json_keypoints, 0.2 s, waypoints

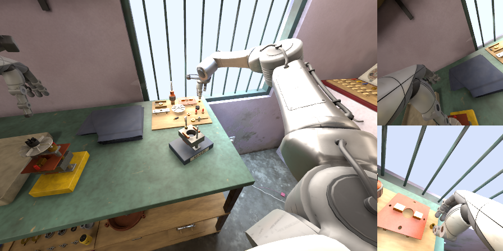R 808 -466 56, 2 0 -100, 88 -47 2, 19, tips 16 33 134, 25 68 135, 7 68 135, -11 43 71. L 658 190 276, 0 0 -100, -100 0 0, 104, tips 9 10 133, 25 -112 135, 6 -113 135, -11 -113 131. Base. Head -27 41. Camera 132 -40 496, 67 -35 -65, -46 -89 0
{"right": {"points": [806.1, -465.5, 176.3, 791.1, -456.9, 56.0, 825.2, -475.3, 56.7], "thumb": [15.7, 33.0, 134.1], "index": [25.3, 68.1, 135.5], "middle": [7.2, 67.9, 135.2], "ring": [-10.7, 43.2, 71.1]}, "left": {"points": [658.6, 189.4, 395.7, 596.4, 189.5, 275.8, 720.1, 189.5, 275.5], "thumb": [8.8, 9.9, 133.1], "index": [24.9, -112.5, 134.8], "middle": [6.5, -112.5, 135.3], "ring": [-11.4, -113.3, 131.3]}, "base": [0.0, 0.0, 0.000], "head": [-0.475, 0.708]}

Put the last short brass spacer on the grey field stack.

{"right": {"points": [805.8, -465.3, 161.9, 790.7, -456.7, 41.6, 824.9, -475.1, 42.2], "thumb": [15.9, 32.4, 134.1], "index": [25.6, 68.1, 135.7], "middle": [7.2, 67.8, 135.1], "ring": [-10.7, 43.6, 70.6]}, "left": {"points": [658.6, 189.4, 395.6, 596.4, 189.3, 275.8, 720.1, 189.4, 275.5]}}
